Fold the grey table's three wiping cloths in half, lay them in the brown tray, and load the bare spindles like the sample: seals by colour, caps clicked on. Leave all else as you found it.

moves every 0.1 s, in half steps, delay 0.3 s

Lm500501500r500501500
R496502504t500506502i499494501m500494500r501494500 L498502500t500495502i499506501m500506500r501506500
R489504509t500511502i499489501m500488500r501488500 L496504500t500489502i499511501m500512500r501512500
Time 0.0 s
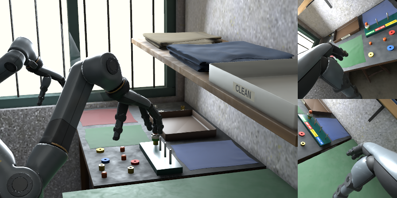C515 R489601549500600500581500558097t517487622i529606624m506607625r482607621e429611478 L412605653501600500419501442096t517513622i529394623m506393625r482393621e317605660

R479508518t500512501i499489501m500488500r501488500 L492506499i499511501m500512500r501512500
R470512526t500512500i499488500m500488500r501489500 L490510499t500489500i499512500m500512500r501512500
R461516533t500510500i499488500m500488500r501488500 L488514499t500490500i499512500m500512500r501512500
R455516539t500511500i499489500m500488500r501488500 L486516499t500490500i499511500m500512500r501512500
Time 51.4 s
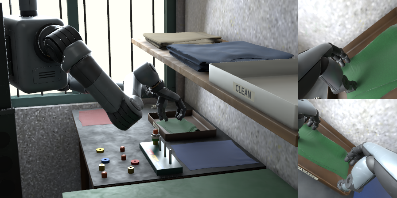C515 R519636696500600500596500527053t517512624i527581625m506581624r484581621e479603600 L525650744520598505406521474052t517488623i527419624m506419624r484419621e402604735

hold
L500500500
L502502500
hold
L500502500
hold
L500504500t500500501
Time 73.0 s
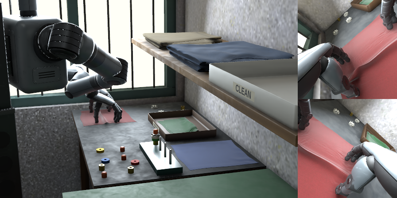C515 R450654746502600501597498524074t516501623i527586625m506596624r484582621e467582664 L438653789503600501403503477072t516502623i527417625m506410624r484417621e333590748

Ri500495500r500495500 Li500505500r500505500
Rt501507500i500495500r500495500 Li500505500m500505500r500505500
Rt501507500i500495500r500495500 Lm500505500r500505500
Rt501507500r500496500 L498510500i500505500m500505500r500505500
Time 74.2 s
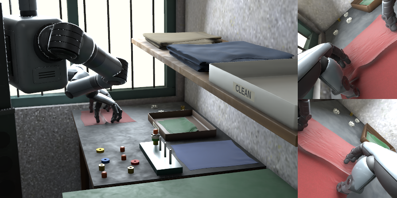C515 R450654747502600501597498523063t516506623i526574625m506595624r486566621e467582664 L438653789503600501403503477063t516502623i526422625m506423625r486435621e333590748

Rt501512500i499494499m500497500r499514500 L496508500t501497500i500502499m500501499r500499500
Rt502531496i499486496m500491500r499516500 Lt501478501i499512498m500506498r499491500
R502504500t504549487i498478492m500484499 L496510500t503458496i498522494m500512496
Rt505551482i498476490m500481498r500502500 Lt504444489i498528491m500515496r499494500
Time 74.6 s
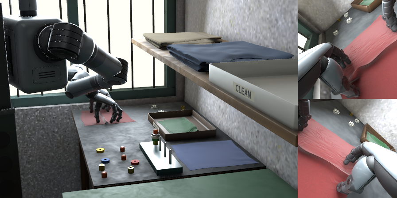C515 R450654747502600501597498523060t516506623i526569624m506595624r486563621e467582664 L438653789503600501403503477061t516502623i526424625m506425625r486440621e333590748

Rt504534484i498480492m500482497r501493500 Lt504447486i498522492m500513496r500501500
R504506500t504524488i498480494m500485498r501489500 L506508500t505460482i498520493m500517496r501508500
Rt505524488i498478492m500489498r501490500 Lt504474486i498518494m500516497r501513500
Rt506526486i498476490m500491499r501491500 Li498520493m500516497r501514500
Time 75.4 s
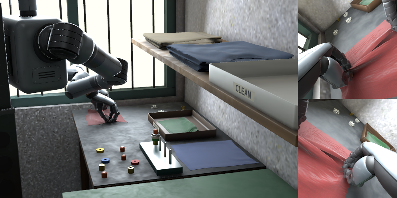C515 R450654746502600501597497523001t516542619i524553623m506565622r486562621e467582664 L438653788503600501403503477000t517464621i524450622m506447623r487447622e333590748

R502508500t508533480i497470484m500493498r500496500 L498508504500500500500t506461478i498527486m500517492r500501500
R502508500t509535479i497469483m500493498r500496500 Lt506459477i498527485
Rm500493498 Lt506458476
Rt509536478r500497500 Lt507457476i498526484m500515491
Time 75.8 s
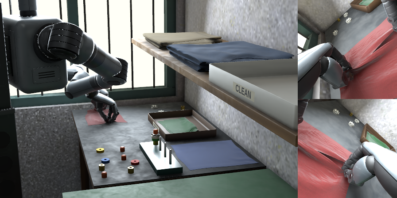C515 R450654747503600501597497523000t514542620i524550625m506562621r487556621e467582664 L438653788503600501403503477000t517466622i523453623m506451624r487452621e333590748

R502506498m500492498 L498506504
Rr500498500
Rm500492497
Rt510536477
Rm500492497
hold
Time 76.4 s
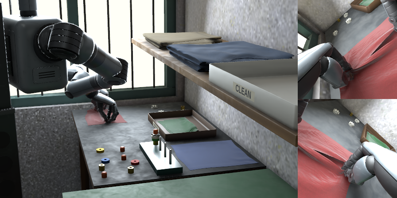C515 R450654747503600501597497524000t514544620i524550625m506561622r487551621e467582664 L438653788503600501403503477000t517466622i523453624m506452624r487452621e333590748

hold
hold
L496508506
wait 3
R500500500 L498502504
R500492500 L498494504
R502482500 L498484502
R502470500m500492497r500499500e512478507 L498474500500500502500t506457475
R500462496t510535478m500491497e517464511 L500466498
R502458494498502500500e519464508 L502460496
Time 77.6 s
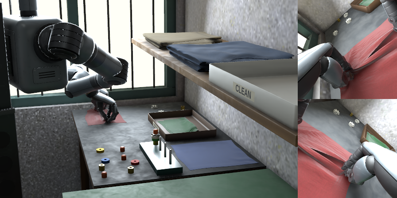C515 R450653747502600501597498524000t513544620i524550625m506561622r487551621e467582664 L438653788503600501403503477000t517466622i523453624m506452624r487452621e332589748

R505456492498500500500m500491496e522464506 L504460494500498502500
R507458490e526460502 L507460492
R507458487500498502500t511534478m500490496r500499500e528464496 L507462490500498502500
R507458485 L507462488500498502500
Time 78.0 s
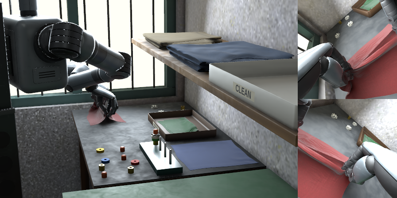C515 R450645747502600500597498523000t512546619i524550625m506562623r487550621e472574665 L438645787502600500403502477000t517466622i523453624m506453624r487452621e331586750

R509458485498498502500 L509462489
R509460485 L509462491502498502500
R509462483500498502500 L509466489
R512468479 L511470485500498502500
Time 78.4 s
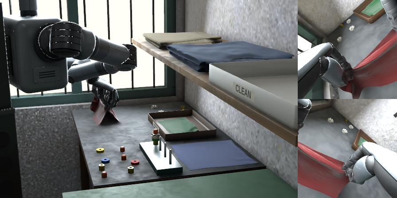C515 R451635744501600500597499524000t512546619i524550625m506562623r487550621e478568664 L440637784501600500403501475000t517466622i523453624m506453624r487452621e331584751

R516476471 L514476477
R519486465 L516482471
R519494463e528490474 L517490467
R521496462 L519494465
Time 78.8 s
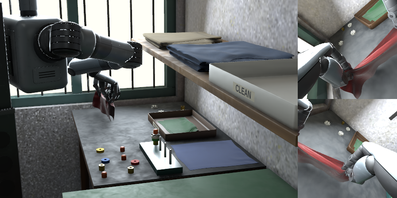C515 R453628741500600500597500525000t512546619i524550625m506562623r487549621e481566661 L442631781500600500403500474000t517466622i523453624m506453624r487452621e332584752

R521498460 L521494465
R500502500500500500500 L497502508
L490502519
hold
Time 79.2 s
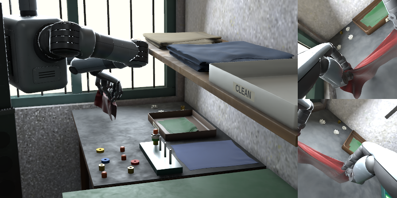C515 R456626735500600500597500525000t512546619i524550625m506562623r487549621e486565656 L445629774500600500403500474000t517466622i523453624m506453624r487452621e334585752

R500502500
hold
hold
hold
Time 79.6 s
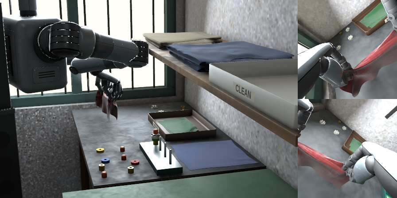C515 R456626735500600501597500526000t511547619i524548624m506562623r487549621e487565656 L445629774500600499403500475000t517466622i523453624m506453624r487452621e333585752

R500500496
hold
hold
hold
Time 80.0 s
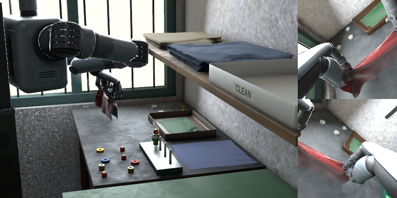C515 R456626735500600500597500525000t511547619i524548624m506562623r487549621e486565657 L445629775500600500403500474000t517466622i523453624m506453624r487452621e334585752

hold
hold
hold
hold
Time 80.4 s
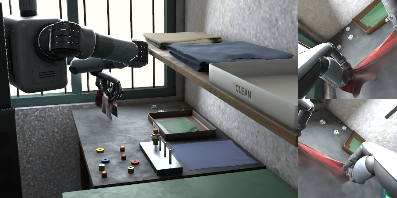C515 R456626735500600500597500525000t511547619i524548624m506562623r487549621e486565657 L445629775500600500403500474000t517466622i523453624m506453624r487452621e334585752

Re497528492
R502500498e487566481
Re478586474
R506502498e468588473
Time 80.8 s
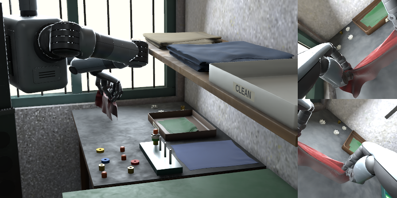C515 R456626735500600500597500525000t511547619i524548624m506562623r487549621e486565657 L445629775500600500403500474000t517466622i523453624m506453624r487452621e334585752

Re460584475
Re452580478
R500502496e447574480
R502502496e443568482
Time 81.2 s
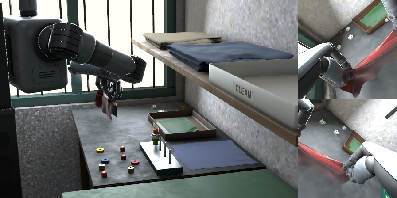C515 R456626735500600500597500526000t511547619i524548624m506562623r487549621e482580652 L446629775500600500403500474000t517466622i523453624m506453624r487452621e333585752

R504502496500502500500e437562483
Re431556485
R502502496e439542487
Re466522493
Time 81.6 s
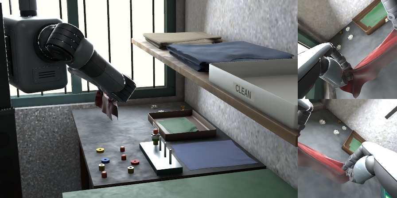C515 R456626735499600500596500526000t511547619i524548624m506562623r487549621e471596648 L445629775500600499403500474000t517466622i523453624m506453624r487452621e334585752

hold
hold
hold
hold
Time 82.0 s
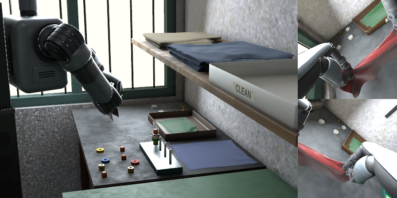C515 R456626735499600500597501526000t511547619i524548624m506562623r487549621e460604646 L445629775500600499403500474000t517466622i523453624m506453624r487452621e334585752

hold
hold
hold
hold
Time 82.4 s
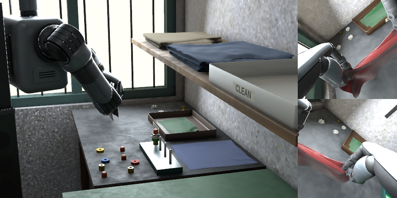C515 R456626735499600500597501526000t511547619i524548624m506562623r487549621e460604646 L445629775500600499403500474000t517466622i523453624m506453624r487452621e334585752

hold
hold
hold
hold
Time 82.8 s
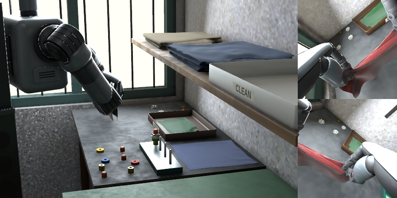C515 R456626735499600500597501526000t511547619i524548624m506562623r487549621e460604646 L445629775500600499403500474000t517466622i523453624m506453624r487452621e334585752

hold
R503500492500500498500 L500500498500500498500
R507500487500500496500e517498489 L505500490
R510502477500500494500e531494484 L508500481502500496500
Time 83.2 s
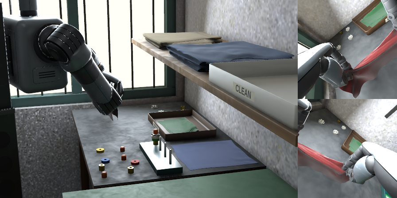C515 R456626735499600500597501526000t511547619i524548624m506562623r487549621e460604646 L445629775500600499403500474000t517466622i523453624m506453624r487452621e334585752

R514502471503500492500e530498476 L512500475505500492500
R517504465503500490500e522504470 L514502469505500490500
R517504461501500490500 L517500463503500490500
R517504459501500490500 L517500461503500490500
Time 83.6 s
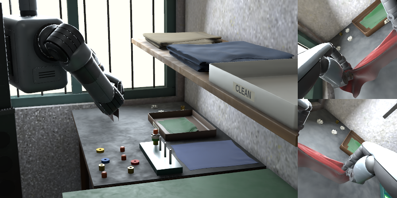C515 R457627732503600501597497526000t511547619i524548624m506562623r487549621e464604643 L447629771502600500403502474000t517466622i523453624m506453624r487452621e333587750

R519504459503500488500 L517500459503500490500
R519504459503502488500 L517502459503500490500
R519504459503502490500 L519502459503500488500
R517504461501500490500 L519502461505500488500
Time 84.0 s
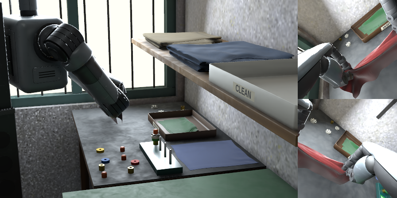C515 R461627725509600503596491526000t511547619i524548624m506562623r487549621e467605637 L450629764509600502404509474000t517466622i523453624m506453624r487452621e333591747

R517504461501500490500 L519502459503500490500
R519502461501500492500 L519502459503500492500
R521502462 L521500462
R523502460500500498500 L521500462
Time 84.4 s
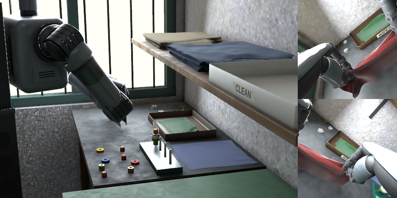C515 R466628716518598505595482525000t511547619i524548624m506562623r487549621e471607627 L455630755517598505405518475000t517466622i523453624m506453624r487452621e334598741

R523502462 L523500462
R523502462 L523502462
R523502462 L523502462
R523502460 L521502462
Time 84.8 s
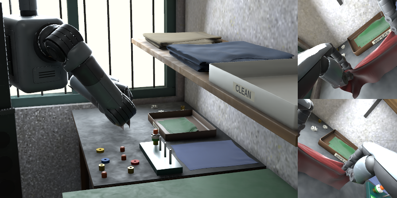C515 R470628709520598506594479526000t511547619i524548624m506562624r487549621e474607619 L459630747520598505405521475000t517466622i523453624m506453624r487452621e337602738

R523502460498502498500 L521502462
R523502462 L523502462
R521502462 L521502464
R521502465e511488461 L521500465
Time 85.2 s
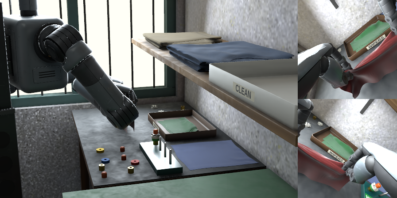C515 R474629700520598506594479526000t511547619i524548624m506562624r487549621e476606609 L464630739520598505405521475000t517466622i523453624m506453624r487452621e343607736

R518502469e511486467 L516500469
R514500477 L514500479
R509500485 L507500485
L503500492
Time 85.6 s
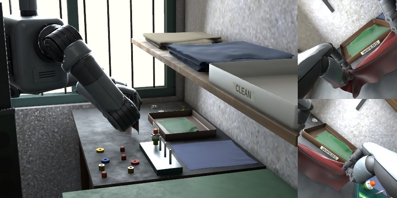C515 R479629692520598506594479526000t511547619i524548624m506562624r487549621e478604600 L469631731520598505405521475000t517466622i523453624m506453624r487452621e349610733

hold
hold
L500500502
Rm500489495
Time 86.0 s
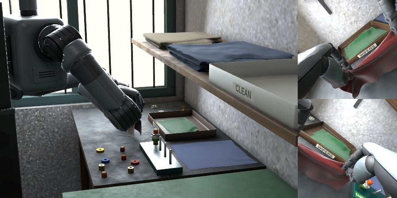C515 R481630689520598506594479526000t511547619i524548624m506562624r487549621e479603595 L471631727520598505405521475000t517466622i523453624m506453624r487452621e352612732

hold
hold
hold
hold
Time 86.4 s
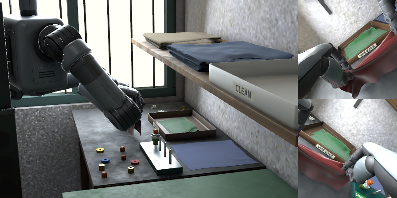C515 R481630689520598506594479525000t510547619i524547624m506562624r487549621e478603595 L471631727520598505405521475000t517466622i523453624m506453624r487452621e352612732

R506502500 L506502500
R512504501498500500500 L512504503
R518508503498500502500 L518506505500498502500
R524510506498502504500 L524508506500498504500
R530510506498502504500 L531510508500498506500
R536510507498502504500 L535510509
R535512509498500504500 L535510509502498504500
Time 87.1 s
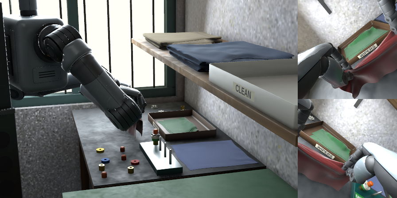C515 R484631689519598505595480526000t510547619i524547624m506563624r487549621e479602595 L474632728519598505405520475000t517466622i523453624m506453624r487452621e356612732

R535514509498500504500 L533510509500498506500
R535512509498502504500e514490505 L533510509500498506500
R535512509496502502500 L535510509500498506500
R535512509496502502500 L535510509500500506500
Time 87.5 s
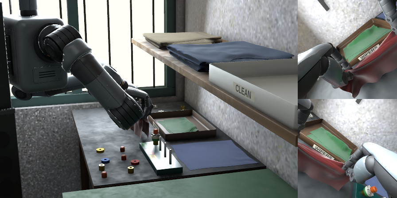C515 R491633691515599505595484526000t510547619i524547624m506563624r487549621e480601594 L481634730516599504405517474000t517466622i523453624m506453624r487452621e364613733

R533514509496502504500 L535508509502498506500
R533514509498502504500 L535508509500498506500
R535514509496502504500 L535508509500498506500
R535514509496502504500 L535508511499498508500
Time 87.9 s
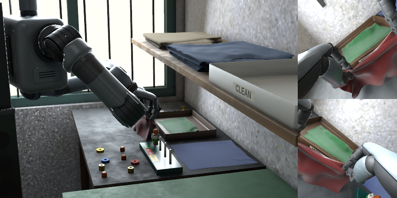C515 R498635693512599504596488526000t510547619i523547624m506563624r487549621e482599595 L487637731513599503404513474000t517466622i523453624m506453624r487452621e371613734

R535512509496502502500 L533508509
R535512509496502502500 L533508511502498506500
R535512509496502502500i498475485 L533508511502498506500
R535512509496502502500e513490517 L535506511502498506500
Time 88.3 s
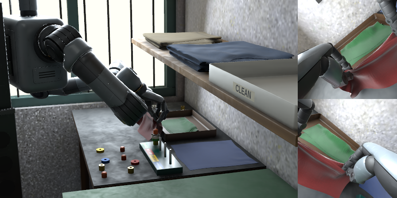C515 R506639695506600503596493526000t510549618i523546623m506563624r487549621e484598596 L496639734508600502404508474000t517466622i523453624m506453624r487452621e381611735

R535512509496502502500 L535506511500498504500
R535510509494502500500 L537506511500498504500
R535510509494502500500 L535506511
R535508509496502500500 L535504511502498504500
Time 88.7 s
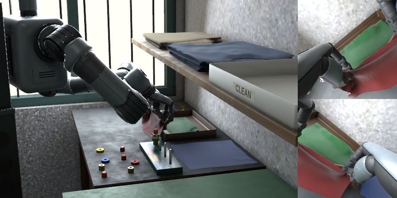C515 R513641697503600503596496527000t510549618i523545623m506563624r487549621e485597598 L502641735505600501404505474000t517466622i523453624m506453624r487452621e388610735

R536508507496502500500 L535504511502498506500
R536510507 L535506511
R535510509496502500500 L533506511502498504500
R535510509 L533508511
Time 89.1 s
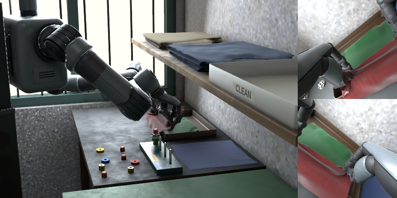C515 R521642699501600502596498526000t510549618i523545623m506563624r487549621e487595600 L510642737503600500403503474000t517466622i523453624m506453624r487452621e396607735

R535510509 L533508511
R533512509 L533508511502498502500
R533512509 L533508511
R533512509 L533508511e534476497
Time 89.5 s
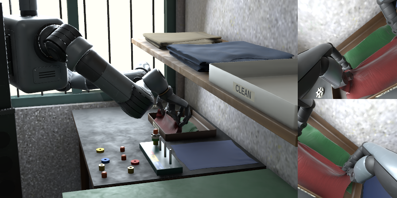C515 R528644701499600501596501526000t510549618i523545623m506563624r487549621e488594603 L518644739501600500403501474000t517465622i523453624m506453624r487452621e404603734

R535510509 L531508508e534472503
R532510506 L527506508e530472504
R526510506 L525506508e528476500
R520508504 L519504508e522482496
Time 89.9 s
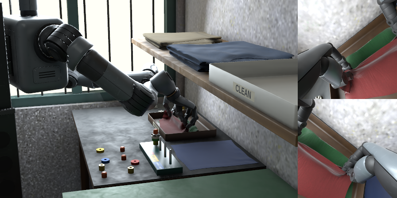C515 R536647703499600501596501526000t510549618i523545623m506563624r487549621e489594607 L525646741500600500403500475000t517465622i523453624m506453624r487452621e411599733

R514504503 L512502505e514488495
R506502500
L500500502
hold
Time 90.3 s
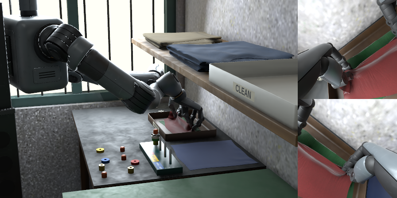C515 R542648705499600501596500526000t510549618i523545623m506563624r487549621e490593611 L531648743500600499403500474000t517465622i523453624m506453624r487452621e418593733

hold
Rt513530481i498476485 L500502502t506458477i498526484m500513492
Rt510518491i499491495m500495497r499507501 Lt504470487i499513493m500502497r499492501
R502500498t506489503i501514502m500508500r498519501 L500500502t501498499i501488501m500482501r498482502
R502498498t502466505i503533502m500516500r497530501 Lt500521502i503473501m500472501r498473501
Rt506460506i503534502m500517501r498522499 Lt500527502i503470500m500469500
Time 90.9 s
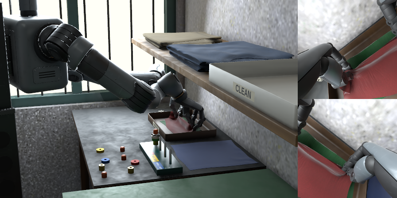C515 R543649705500600501597500526000t510549618i523545623m506563624r487549621e490593611 L532648743500600499403500474000t517465622i523453624m506453624r487452621e418593733

R500498502498500500500t509461504i503531500r499511499 L502500500502498500500i502474499m500479499r499488499
R500498502498500500500t505485500i501512499m500504500r499506499 L502498500t500510499i501489499m500491499r499491499
Rt502498500i500503500 Lt500502500m500498500
Rt499504500 L500500500
